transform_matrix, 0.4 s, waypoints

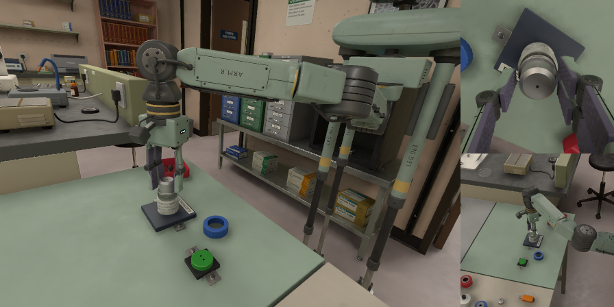R 837 -223 85, 0 0 -100, 39 -92 0, 44. Camera 1071 175 333, -69 -63 -36, -69 72 6
matrix: 0.923 0.386 -0.002 0.837 0.386 -0.923 0.002 -0.223 -0.001 -0.003 -1.000 0.085; gripper: 0.044

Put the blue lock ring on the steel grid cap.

matrix: 0.923 0.384 -0.004 0.837 0.384 -0.923 0.001 -0.223 -0.003 -0.002 -1.000 0.092; gripper: 0.047
